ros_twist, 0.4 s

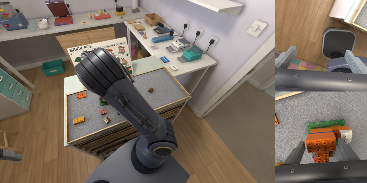R 519 -165 119, 0 0 -100, -46 -89 0, 73. L 329 291 234, 0 0 -100, 0 -100 0, 110. Base. Head -40 52. Camera 29 -48 660, 47 -40 -79, -65 -76 0

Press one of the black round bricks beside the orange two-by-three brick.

right_twist: {linear: {x: -0.003, y: -0.001, z: 0.040}, angular: {x: 0.00, y: 0.00, z: 0.00}}
right_gripper: {position: 0.073}
left_twist: {linear: {x: -0.001, y: 0.000, z: 0.000}, angular: {x: 0.00, y: 0.00, z: 0.00}}
left_gripper: {position: 0.110}
cmd_vel: {linear: {x: 0.000, y: 0.000}, angular: {z: 0.000}}
head: {pan: 0.00, tilt: 0.00}
